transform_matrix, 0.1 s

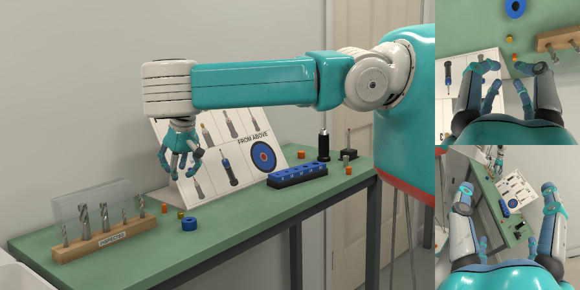R 377 -257 309, 16 97 -17, 97 -19 -14, 126, tips 0 -73 123, 72 0 123, 0 72 123, -72 0 123. L 408 547 126, 33 9 -94, -84 48 -25, 35, tips 0 24 123, 24 0 123, 0 -24 123, -24 0 123. Base. Camera -744 698 493, 94 -21 -26, -23 -97 -6
right matrix: 0.168 0.973 0.161 0.377 0.143 -0.185 0.972 -0.257 0.975 -0.140 -0.170 0.309; gripper: 0.126; thumb: 0.000 -0.073 0.123; index: 0.072 0.000 0.123; middle: 0.000 0.072 0.123; ring: -0.072 0.000 0.123
left matrix: -0.431 -0.839 0.333 0.408 -0.871 0.483 0.087 0.547 -0.234 -0.252 -0.939 0.126; gripper: 0.035; thumb: 0.000 0.024 0.123; index: 0.024 0.000 0.123; middle: 0.000 -0.024 0.123; ring: -0.024 0.000 0.123
base: 0.000 0.000 0.000

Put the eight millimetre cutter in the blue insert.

right matrix: 0.167 0.973 0.162 0.378 0.143 -0.186 0.972 -0.258 0.975 -0.139 -0.171 0.310
left matrix: -0.432 -0.826 0.362 0.391 -0.865 0.493 0.093 0.588 -0.255 -0.273 -0.928 0.126
base: 0.000 0.000 0.001
